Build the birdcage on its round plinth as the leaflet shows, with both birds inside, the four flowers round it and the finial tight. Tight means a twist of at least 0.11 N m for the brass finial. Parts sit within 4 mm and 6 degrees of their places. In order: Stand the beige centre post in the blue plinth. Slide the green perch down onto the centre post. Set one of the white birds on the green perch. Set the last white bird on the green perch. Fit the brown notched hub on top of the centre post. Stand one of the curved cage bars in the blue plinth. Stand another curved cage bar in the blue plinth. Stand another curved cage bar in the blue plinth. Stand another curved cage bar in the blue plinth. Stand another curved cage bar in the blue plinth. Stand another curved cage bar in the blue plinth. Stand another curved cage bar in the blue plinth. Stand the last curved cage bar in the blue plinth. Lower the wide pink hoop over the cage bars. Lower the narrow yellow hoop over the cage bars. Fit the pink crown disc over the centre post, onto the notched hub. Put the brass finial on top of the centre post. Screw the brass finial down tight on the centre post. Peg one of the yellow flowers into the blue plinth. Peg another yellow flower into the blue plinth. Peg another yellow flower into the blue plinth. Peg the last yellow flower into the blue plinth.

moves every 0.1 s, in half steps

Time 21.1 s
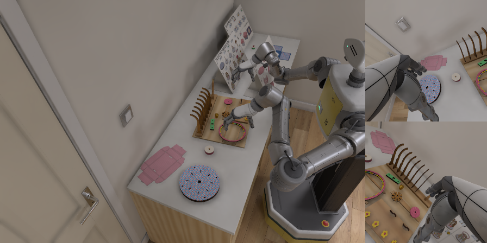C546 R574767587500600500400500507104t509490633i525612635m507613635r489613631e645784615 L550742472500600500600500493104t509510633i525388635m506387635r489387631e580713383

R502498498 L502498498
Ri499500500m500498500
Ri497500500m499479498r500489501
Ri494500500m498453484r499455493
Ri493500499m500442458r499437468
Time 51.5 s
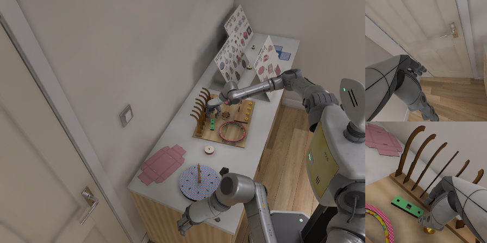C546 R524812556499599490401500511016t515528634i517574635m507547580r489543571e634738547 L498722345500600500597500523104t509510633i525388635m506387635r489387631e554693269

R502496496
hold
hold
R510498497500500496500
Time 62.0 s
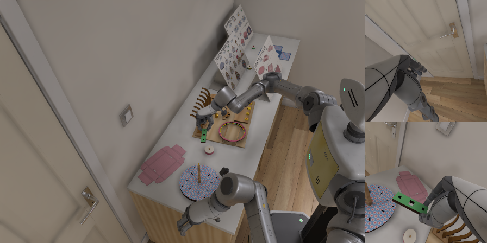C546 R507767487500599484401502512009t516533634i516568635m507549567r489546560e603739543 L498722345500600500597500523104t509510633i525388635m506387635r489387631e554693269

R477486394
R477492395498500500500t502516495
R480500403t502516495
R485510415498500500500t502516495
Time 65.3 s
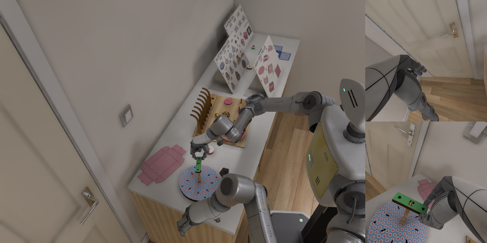C546 R500778451497598480401500514010t516532633i517568635m507549568r489546561e582757522 L498722345500600500597500523104t509510633i525388635m506387635r489387631e554692269

R500500500
R502502500
R504504500
R502504500
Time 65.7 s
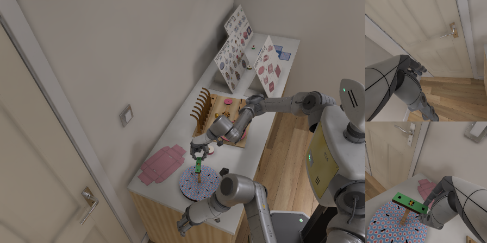C546 R500779451497598480401500514010t516532633i517568635m507549568r489546561e583758522 L498722345500600500597500523104t509510633i525388635m506387635r489387631e554692269

R502504500
R502504500
hold
hold
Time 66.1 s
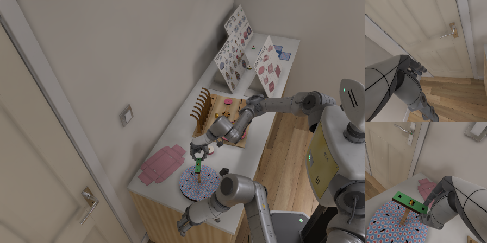C546 R499780451497598480401500514010t516532633i517568635m507549568r489546561e583758521 L498722345500600500597500523104t509510633i525388635m506387635r489387631e554692269

hold
R504492500
R504486500e490488505
R502488500
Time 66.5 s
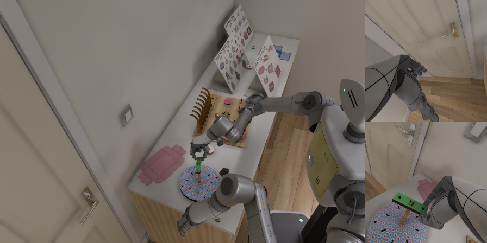C546 R500778451497598480401500514010t516532633i517568635m507549568r489546561e582757522 L498722345500600500597500523104t509510633i525388635m506387635r489387631e554693269

hold
hold
R502498502
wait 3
R504500500
hold
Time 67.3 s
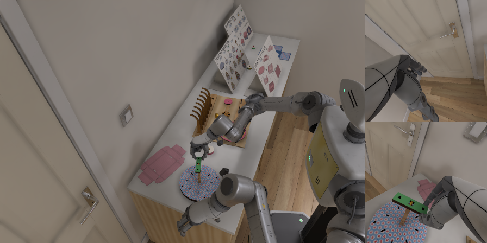C546 R500778451497598480401500514010t516532633i517568635m507549568r489546561e582757522 L498722345500600500597500523104t509510633i525388635m506387635r489387631e554693269

R502502500
R502504502
R502506502
R502504500
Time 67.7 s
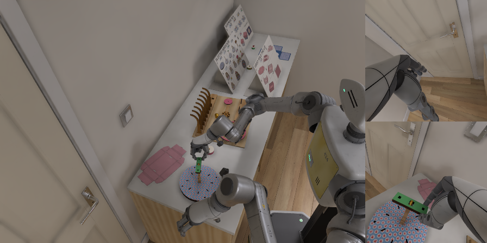C546 R500779451497598480401500514010t516532633i517568635m507549568r489546561e583757522 L498722345500600500597500523104t509510633i525388635m506387635r489387631e554693269

R502502500
hold
hold
hold
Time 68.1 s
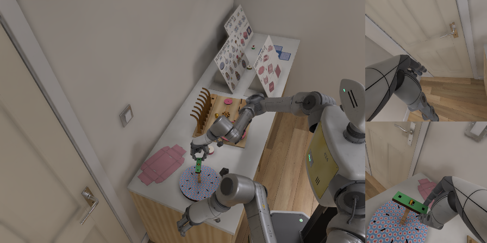C546 R500780451497598480401500514010t516532633i517568635m507549568r489546561e583757522 L498722345500600500597500523104t509510633i525388635m506387635r489387631e554693269

R502490500
R502484500
R502488500
hold
